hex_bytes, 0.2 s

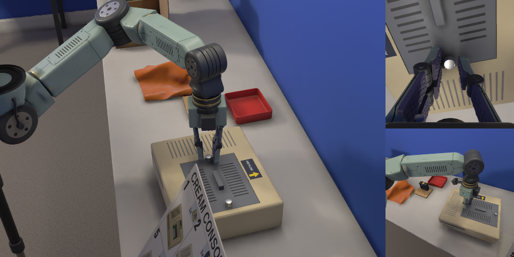R 4 819 997, 0 100 0, -100 0 -5, 23. Camera 1706, -2 60 80, 100 4 0

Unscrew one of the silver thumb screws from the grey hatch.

8007FF8098007FDD13C33
